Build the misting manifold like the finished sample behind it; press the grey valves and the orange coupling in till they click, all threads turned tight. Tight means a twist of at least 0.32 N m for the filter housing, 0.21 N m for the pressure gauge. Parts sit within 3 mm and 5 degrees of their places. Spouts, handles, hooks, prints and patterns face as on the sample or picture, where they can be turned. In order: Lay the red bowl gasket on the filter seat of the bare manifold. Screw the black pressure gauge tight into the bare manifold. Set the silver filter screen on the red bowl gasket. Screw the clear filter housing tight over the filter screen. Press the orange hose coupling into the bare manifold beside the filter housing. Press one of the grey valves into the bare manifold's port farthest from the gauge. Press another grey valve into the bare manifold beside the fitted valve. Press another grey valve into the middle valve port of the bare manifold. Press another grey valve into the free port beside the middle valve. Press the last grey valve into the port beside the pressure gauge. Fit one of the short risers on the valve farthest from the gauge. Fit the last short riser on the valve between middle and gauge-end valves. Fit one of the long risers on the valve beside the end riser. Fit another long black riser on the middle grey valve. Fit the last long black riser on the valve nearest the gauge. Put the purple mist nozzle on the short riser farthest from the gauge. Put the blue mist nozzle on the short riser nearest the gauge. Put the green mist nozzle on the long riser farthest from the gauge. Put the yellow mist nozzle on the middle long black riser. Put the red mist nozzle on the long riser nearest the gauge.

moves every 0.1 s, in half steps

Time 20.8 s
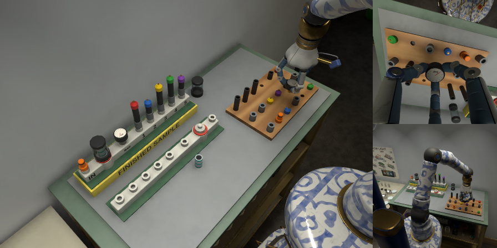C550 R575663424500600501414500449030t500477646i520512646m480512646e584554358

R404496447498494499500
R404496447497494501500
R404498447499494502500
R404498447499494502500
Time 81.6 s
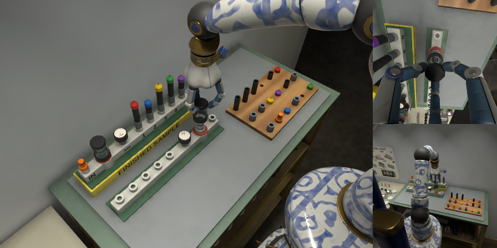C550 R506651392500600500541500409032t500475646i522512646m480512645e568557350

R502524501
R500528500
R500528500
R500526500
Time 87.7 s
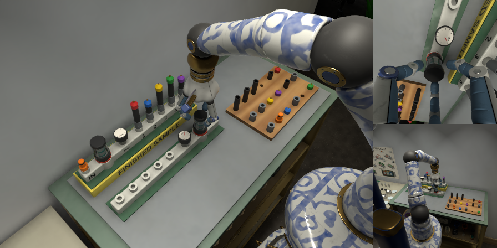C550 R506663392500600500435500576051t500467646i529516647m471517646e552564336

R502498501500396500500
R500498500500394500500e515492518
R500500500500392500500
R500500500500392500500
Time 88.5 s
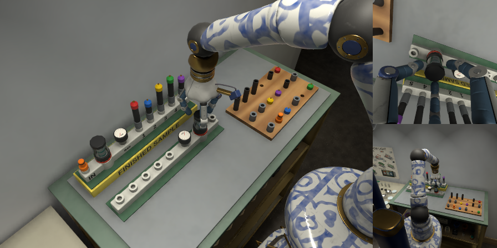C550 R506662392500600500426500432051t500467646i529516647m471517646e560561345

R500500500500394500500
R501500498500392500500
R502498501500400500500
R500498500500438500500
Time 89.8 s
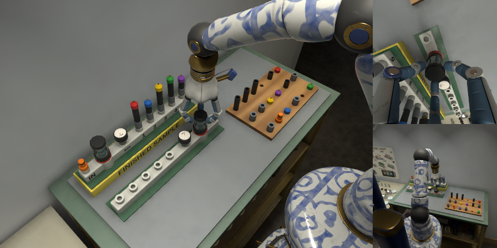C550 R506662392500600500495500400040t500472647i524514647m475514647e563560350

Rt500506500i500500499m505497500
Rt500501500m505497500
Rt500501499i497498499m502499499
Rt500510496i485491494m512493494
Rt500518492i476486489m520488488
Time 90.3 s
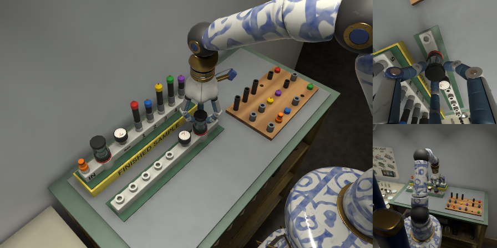C550 R506662392500600500495500400036t500474647i523514647m478513647e563560350

Rt500520491i475485486m523487486
R500498500500506500500m523487487
R500498500500544500500i476485487
R500498500500584500500e487502479
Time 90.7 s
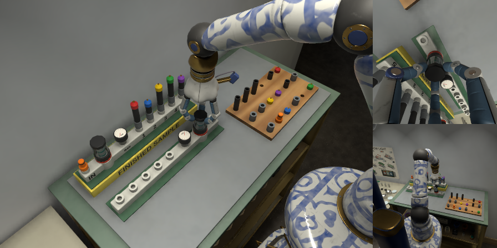C550 R506663392500600500481500402033t500476646i521513646m480512646e562561349

R500498500500602500500t500520490i475484485m524486486
R500498500500608500500t500523489i472482483m526485484
R500498500499608502500t500525487i469481480m529483481
R500498500499606502500t500526486i467480478m530482479
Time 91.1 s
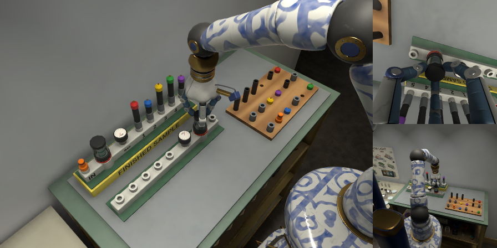C550 R506663392500600500412500453032t500476646i522513646m480512646e559561345

R501498498500606500500
R501498498500606500500m530482480e482506474
R498498499500606500500
R498498499500606500500
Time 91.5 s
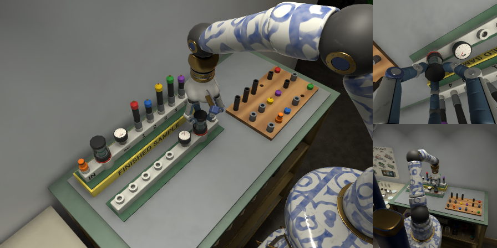C550 R506663392500600500405500531032t500476646i521513646m480511646e556563340

R498498499499606502500
R498498499499606502500
R498498499500606500500i469480479m531483480e478512474
R498498499500608500500
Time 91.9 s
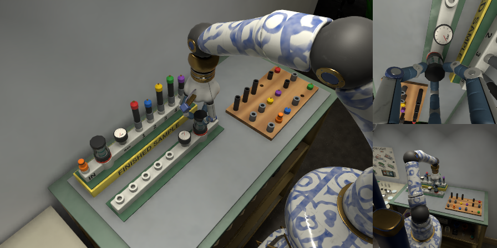C550 R506663392500600500447500585032t500476646i521513646m480511646e552565336

R498498499500608500500
R498498499499606502500
R498498499499606502500e478518474
R498498499500606500500
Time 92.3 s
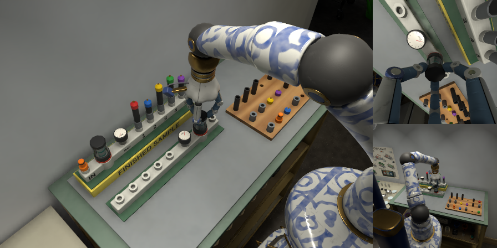C550 R506663392500600500525500597032t500476646i521513646m480512646e548568330

R498498499500606500500
R497498501499606502500i469478479
R497498501499606502500
R497498501500598500500e479524477
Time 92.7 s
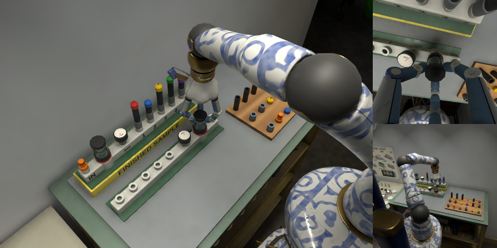C550 R506663392500600500591500541032t500476646i521513646m480512646e543572326

R498498499500562500500
hold
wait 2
Rt500514495i483488492m516490492
R500496500t500499500i499500500m501500500
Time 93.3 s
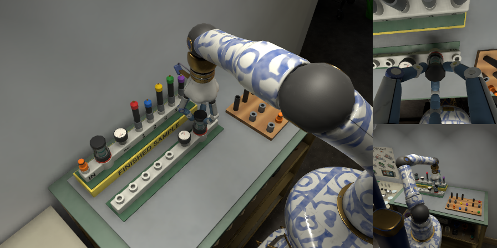C550 R506663392500600500597500523032t500476646i522513647m481512646e541574324

Ri501500500m499500500
Rt500499500i501500500m499501500
R500498500500500500500t500499499i501500499m499500499
R500500500500494500500t500498499i501501499m498501499
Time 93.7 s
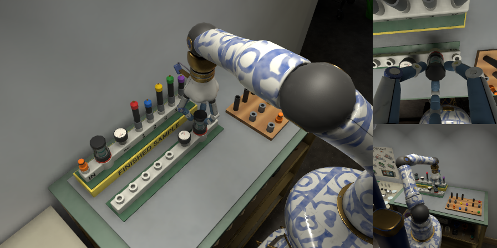C550 R506662392500600500597500524038t500474646i525514647m478514646e541574324

R500500500500456500500t500493500i506503499m493503500
R500500500500414500500m493503500
R502500501500396500500
R502500501500394500500i501501500e519480520
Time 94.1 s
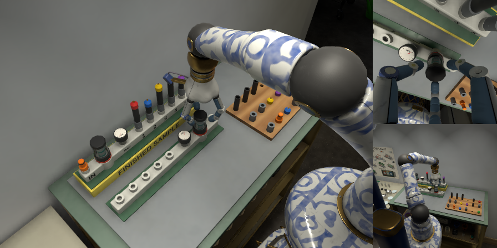C550 R506663392500600500572500569050t500467646i530517646m472517646e545570327

R500498500500394500500
R500500500501392498500i499500500
R502500501503392499500
R500500500500394500500
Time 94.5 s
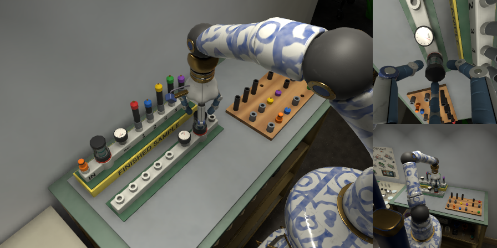C550 R506663392500600500499500600051t500467646i529517646m471517646e549566332

R500500500500394500500
R499500502500394500500e517490519
R500498500500394500500
R500498500500394500500
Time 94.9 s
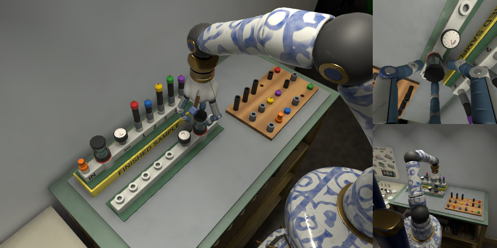C550 R506663392500600500428500569051t500467646i529517646m471517646e553564337

R502500501500394500500
R502500501501394498500
R500500500503394499500
R500498500500394500500e513494514
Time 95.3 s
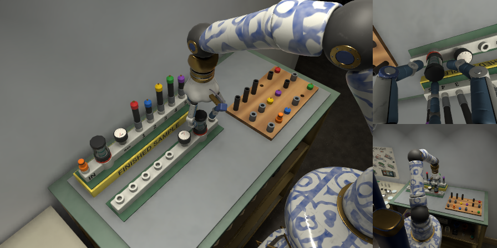C550 R506663392500600501400500496051t500467646i529517646m471517646e557562342

R501498498500392500500
R500500500500394500500
R502500501500396500500
R500500500500394500500
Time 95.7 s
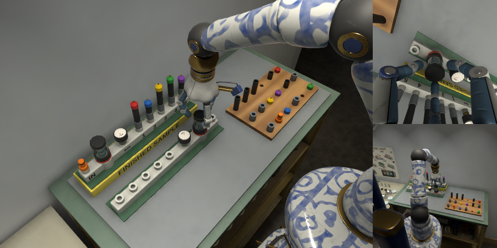C550 R506663392500600500433500426051t500467646i529517646m471517646e560561346

R500500500502392501500
R500500500502402501500
R500498500501438498500
R500498500
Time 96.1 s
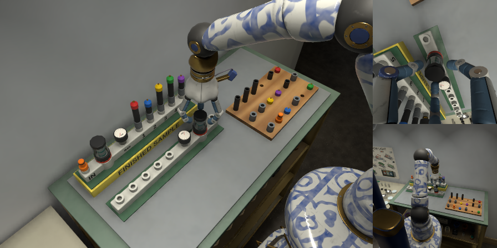C550 R506662392500600500495500400051t500467646i529517646m471517646e563560350

R500500500500498500500
hold
Rt500502500i498498500m502499500
Rt500504500i496497500m504498500
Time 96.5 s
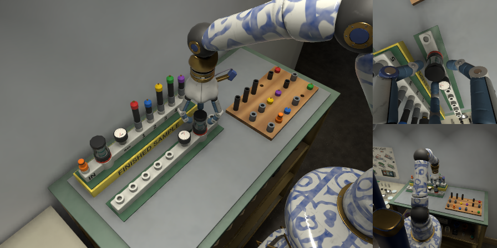C550 R506663392500600500495500400049t500468646i528516646m472517646e563560350

hold
Rt500504500i496498500m504498500
Rt500504500i496498500m503498500
Rt500504500i496498500m503498500
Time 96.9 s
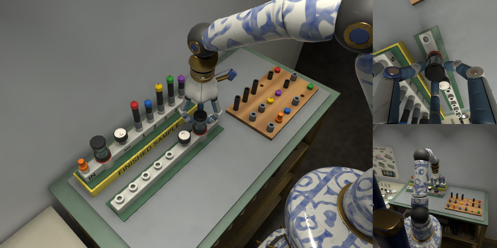C550 R506663392500600500495500400040t500472646i524514646m476514646e563560350

Rt500504500i496498500m503498500
Rt500499500i501500500m503498500
Ri501500500m504498500
Rt500510497i488493495m511493496
Rt500520492i476486487m522487488
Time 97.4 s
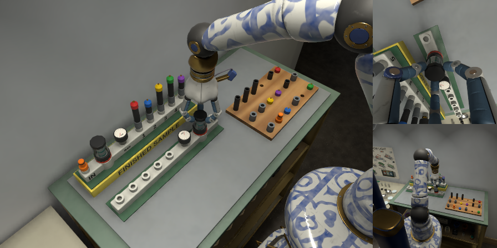C550 R506663392500600500495500400034t500474646i522513646m479512646e563560350

Rt500520492i475486487m522487487
R500500500500506500500i477486487
R501500498500544500500e492500486
R503500499500584500500
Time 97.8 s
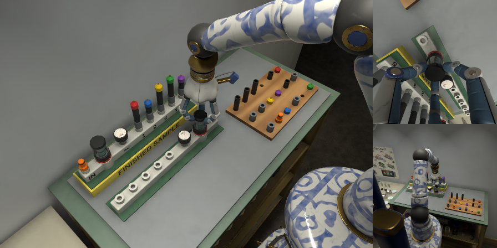C550 R506663392500600500473500404033t500475646i521513646m480512646e562560349

R501500498499604502500t500519491i476485486m523487486
R500500500497608501500t500522490i474483484m526485484
R501500498497608501500t500524488i471482481m529484481
R501498498500608500500t500525487i469481480m530483480e482506474
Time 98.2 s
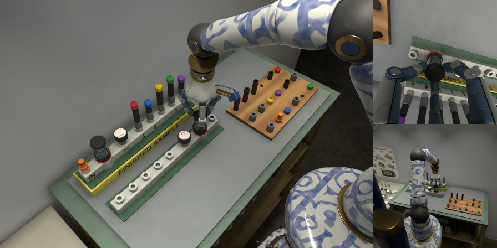C550 R506663392500600500412500453032t500476646i521513646m480512646e560561345

R501498498500606500500
R501498498499606502500
R501500498499606502500
R501498498498608499500
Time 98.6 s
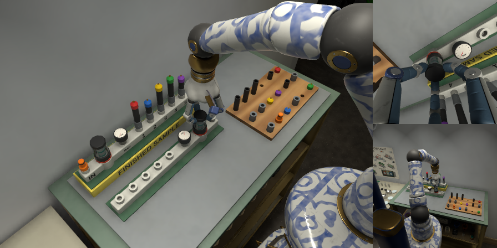C550 R506663392500600500405500531032t500476646i520514646m480512646e556562340

R499498497498606499500e480510475
R499498497499606502500
R499498497499606502500
R499498497500606500500
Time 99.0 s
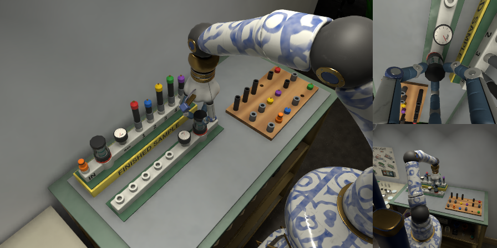C550 R506663392500600500457500590032t500476646i521513646m480512646e552564336

R498498499500606500500e478516474
R498500499499608502500
R498500499499606502500i470480479
R498498499500604500500
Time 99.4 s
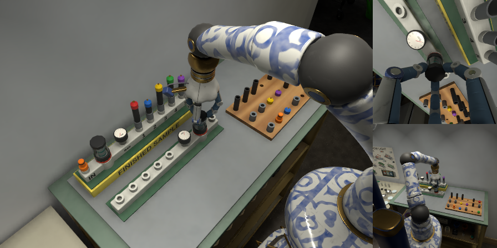C550 R506663392500600500535500594032t500476646i521513646m480512646e548568331

R498498499500606500500e476522473
R498500499499608502500
R498500499499606502500
R498498499500598500500
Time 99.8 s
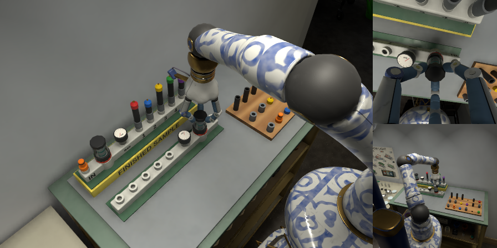C550 R506663392500600500591500541032t500476646i521513646m480512646e543572326

R498498499500562500500
R498498499500522500500
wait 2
R500498500t500519491i476484485m523486486
R500496500t500507498i491494497m509495497
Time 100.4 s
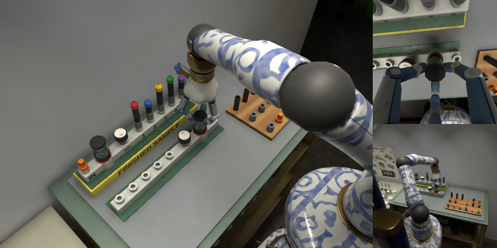C550 R506663392500600500597500523032t500476646i521513646m480513646e542574324

Rt500499500i500500501m500501500
Rt500499500i501500500m499501500
Rt500498499i501500499m499501499
R500500500500492500500t500498499i501500499m499500499
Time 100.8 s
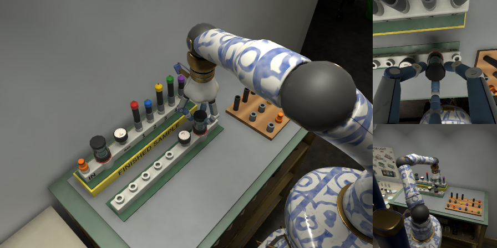C550 R506663392500600500597500523037t500474646i523515647m478514646e542574324

R500500500500456500500t500494500i504502499m495502500e506494506
R500500500500416500500i506502500m492503501
R500500500500396500500t500495501i506502500m494503501
R502498501500392500500i503501500m497501500
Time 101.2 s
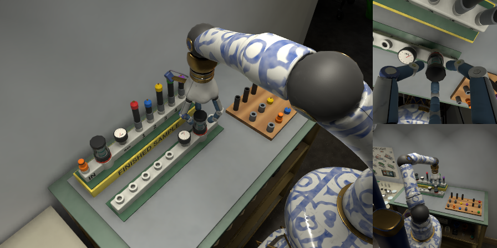C550 R506663392500600500573500569049t500468646i528517646m472517647e545571327

R502498501500392500500i501500500m499500500e521480521
R500500500500394500500
R500502500500394500500
R500500500502392501500
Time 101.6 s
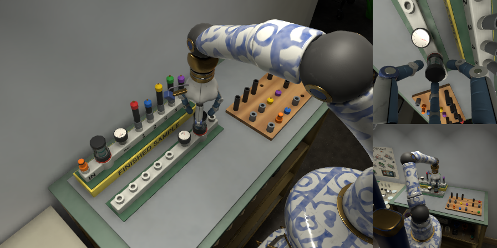C550 R506663392500600500500500600051t500467646i529517646m471517647e549567332

R500500500502394501500
R500498500501396498500
R500498500501394498500e514490519
R500500500500394500500
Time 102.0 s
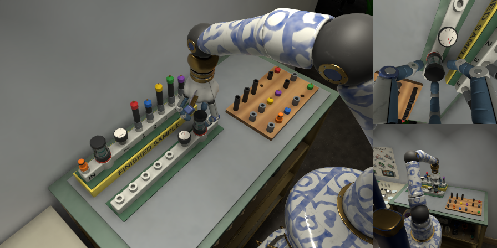C550 R506663392500600500436500577051t500467646i529517646m471517647e553564337

R500500500500392500500
R502500501500392500500
R502500501500394500500e514494517
R500498500501394498500
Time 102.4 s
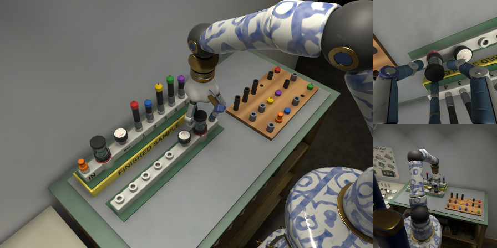C550 R506663392500600500400500506051t500467646i529517646m471517647e557562342

R500498500503394499500
R502500501500396500500
R503500499500392500500
R500500500500392500500
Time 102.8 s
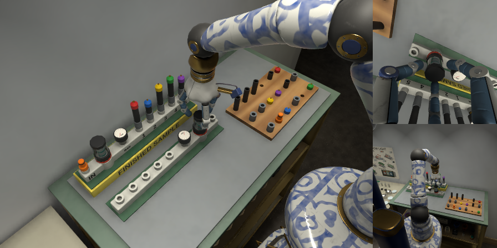C550 R506663392500600500427500432051t500467646i529517646m471517647e560561346

R500500500500394500500
R500500500502402501500e509498512
R500498500502440501500
R500498500500480500500
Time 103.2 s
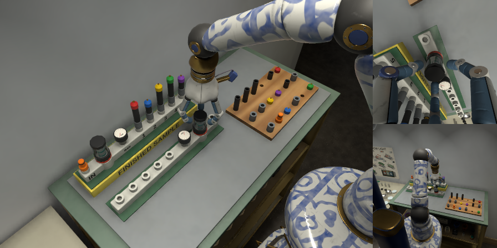C550 R506663392500600500494500400051t500467646i529517646m471517647e563560349

hold
R500500500500500500500
Rt500502500i498499500m502499500
Rt500504500i496498500m504498500
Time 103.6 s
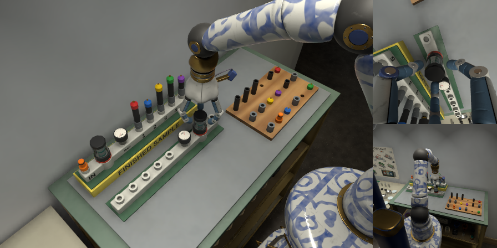C550 R506663392500600500496500400050t500467646i529517646m471516647e563560349

Rt500504500i496498500
Rt500504500i496498500m504498500
Rt500504500i496498500m504498500
Rt500504500i496498500m504498500
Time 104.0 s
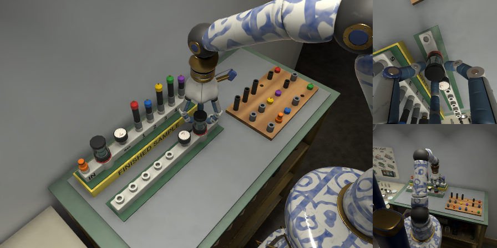C550 R506663392500600500496500400040t500472646i525514646m476514647e563560349

Rt500504500i496498500m504497500
Rt500499500i496497500m504497500
Rt500505498i493496497m507496497
Rt500516493i481489490m519489490
Rt500526488i471483482m529483481
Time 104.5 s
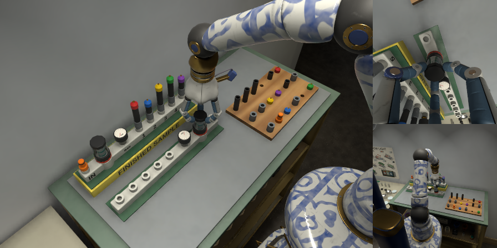C550 R506663392500600500496500400034t500474646i522513646m479512646e563560349

Rt500527487i469482480m531482479
R500498500500508500500t500525487i470482480
R500498500500544500500
R501498498500584500500
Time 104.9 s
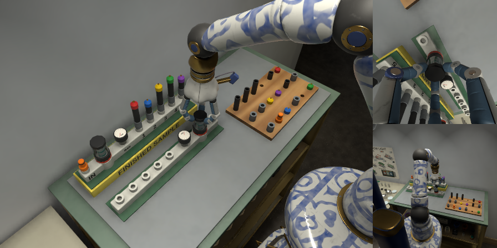C550 R506663392500600500482500402032t500476646i521513646m480512646e562561349

R501498498500604500500i470481480
R501498498497608501500
R501498498497606501500e485506478
R501498498500606500500
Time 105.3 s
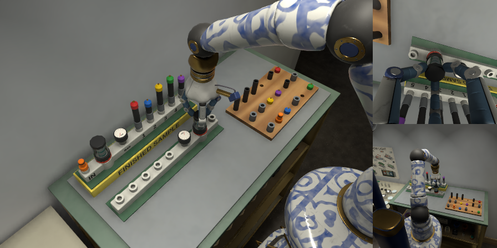C550 R506663392500600500412500453032t500476646i521513646m480512646e559561345

R501498498500606500500
R501500498499606502500
R501498498500606500500
R501498498498606499500
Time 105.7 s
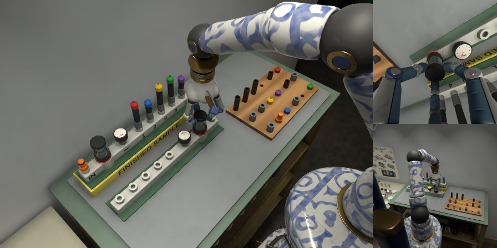C550 R506663392500600500405500531032t500476646i521513646m480512646e556563340

R501498498497606501500e480510475
R499498497499606502500i471480480
R499498497500606500500
R499498497500606500500
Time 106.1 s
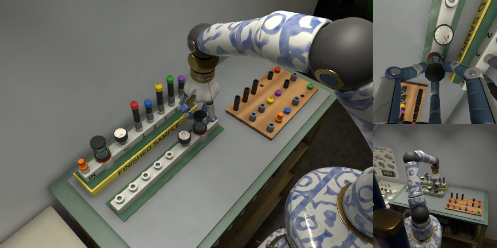C550 R506663392500600500456500590032t500476646i521513646m480512646e552565336

R499498497500608500500
R499498497499606502500
R498498499499606502500e478516474
R498498499500608500500
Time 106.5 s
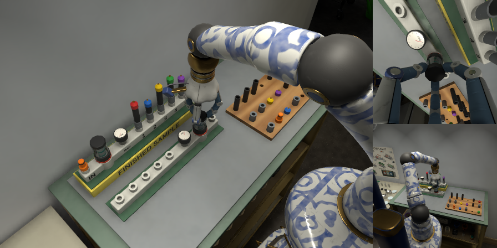C550 R506663392500600500535500594032t500476646i521513646m480512646e548568331

R498500499500606500500
R498500499499606502500
R498498499499606502500e478524474
R498498499500598500500
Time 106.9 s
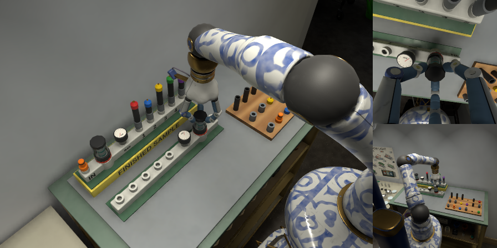C550 R506663392500600500591500541032t500476645i521513646m480512646e543573326

R498498499500562500500
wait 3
Rt500513495i484489492m516490492
Rt500499500i499500500m501500500
Ri501500500m499500500
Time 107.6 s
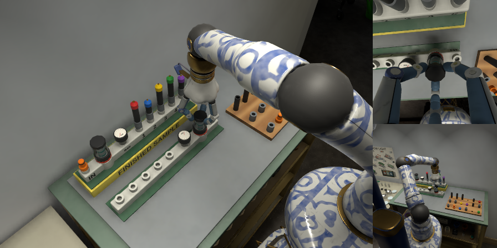C550 R506663392500600500597500523033t500476646i522513646m480513646e541575324

R500498500t500498500i501500500m499500500
Rt500498500i501500500m499500500
R500498500500492500500t500497500m498500500
R500500500500456500500t500494500i505502499m493503499
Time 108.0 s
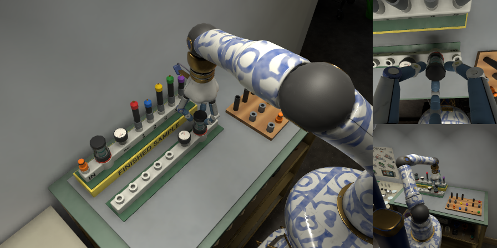C550 R506663392500600500596500529040t500472646i524515647m477514647e541574324

R500500500500416500500i506502499m493503499
R502500501500396500500m495502500
R502500501502392501500t500498501i502501501
R502500501503394499500i500500501e518482517
